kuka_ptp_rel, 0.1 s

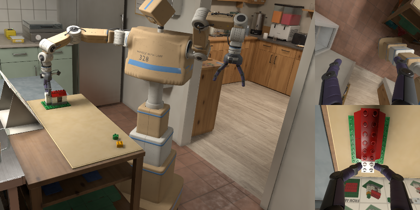R joints 98 61 -121 56 -71 17 31, 372 -600 99, 0 0 -100, 56 83 0, 24, tips 0 -20 145, 0 22 145. L joints 137 -2 93 94 84 46 -94, 300 500 383, 0 0 -100, 0 -100 0, 126, tips 0 75 146, 0 -74 147. Torso joints 597. Base. Camera 1818 657 831, -87 -31 -38, -36 93 9

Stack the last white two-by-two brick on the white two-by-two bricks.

R: PTP_REL {A1 -0.35, A2 -0.23, A3 -0.06, A4 -0.46, A5 0.27, A6 0.23, A7 -0.11}
R: GRIP(9.9)
